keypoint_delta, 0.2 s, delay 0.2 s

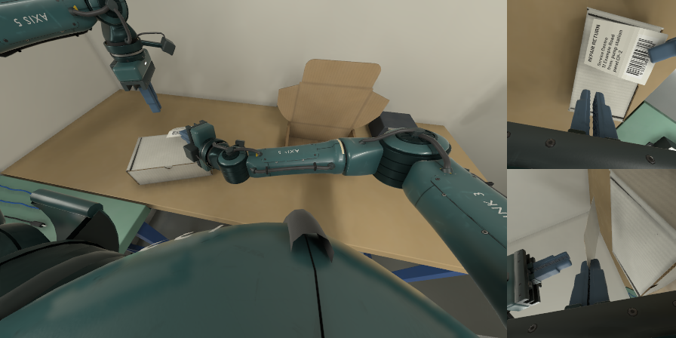R -187 307 363, -72 18 67, 5 98 -21, 0. L -272 260 428, -1 100 2, 17 2 -99, 6. Base. Head 14 52. Camera 460, 0 78 62, 100 0 0

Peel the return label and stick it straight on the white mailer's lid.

R446515492501510497500501498 L500500500501500495499500504 B500500500
